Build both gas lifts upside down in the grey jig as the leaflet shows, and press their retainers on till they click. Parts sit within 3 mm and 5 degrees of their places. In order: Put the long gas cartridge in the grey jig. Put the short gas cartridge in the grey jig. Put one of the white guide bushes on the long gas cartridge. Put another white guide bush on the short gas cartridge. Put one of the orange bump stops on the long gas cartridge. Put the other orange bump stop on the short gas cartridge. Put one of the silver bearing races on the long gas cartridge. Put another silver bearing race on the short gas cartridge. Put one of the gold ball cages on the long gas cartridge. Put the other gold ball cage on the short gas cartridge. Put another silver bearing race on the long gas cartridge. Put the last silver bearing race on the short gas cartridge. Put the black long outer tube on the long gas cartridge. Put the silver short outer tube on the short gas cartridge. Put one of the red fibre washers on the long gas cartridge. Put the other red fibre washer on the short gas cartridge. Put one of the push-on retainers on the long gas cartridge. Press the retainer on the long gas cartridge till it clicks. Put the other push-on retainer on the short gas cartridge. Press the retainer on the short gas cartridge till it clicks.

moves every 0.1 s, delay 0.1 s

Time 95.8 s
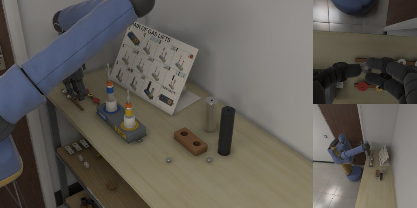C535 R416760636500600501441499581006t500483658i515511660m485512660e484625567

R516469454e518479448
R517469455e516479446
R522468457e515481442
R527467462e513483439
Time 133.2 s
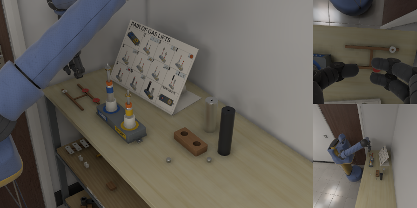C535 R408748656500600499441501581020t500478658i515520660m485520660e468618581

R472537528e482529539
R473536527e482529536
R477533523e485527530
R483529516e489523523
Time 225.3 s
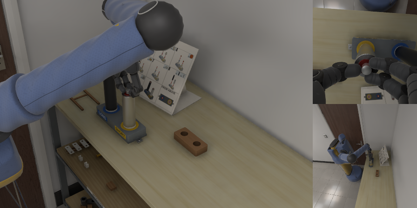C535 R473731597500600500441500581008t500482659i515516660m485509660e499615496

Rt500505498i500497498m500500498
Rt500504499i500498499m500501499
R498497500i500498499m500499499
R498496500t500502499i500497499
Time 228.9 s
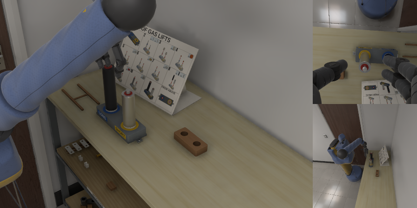C535 R459697586500600500441500581069t500454675i515545676m485546677e482594480

hold
hold
hold
R498499500
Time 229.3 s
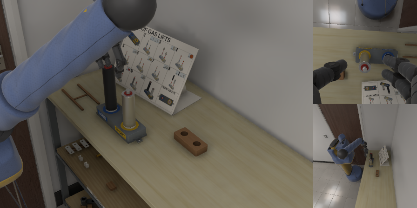C535 R459697586500600500441500581070t500453675i515545676m485546677e482594480

hold
hold
hold
hold
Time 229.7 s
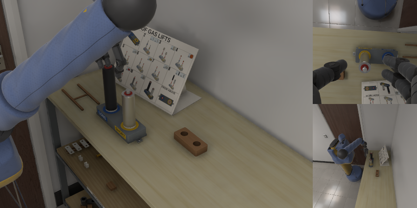C535 R459697586500600500441500581070t500453675i515545676m485546677e482594480

hold
hold
hold
hold
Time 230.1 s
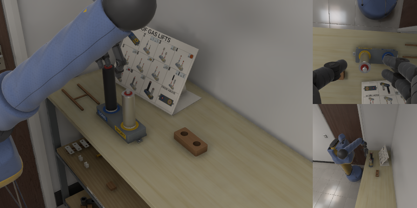C535 R459697586500600500441500581070t500453675i515545676m485546677e482594480

done
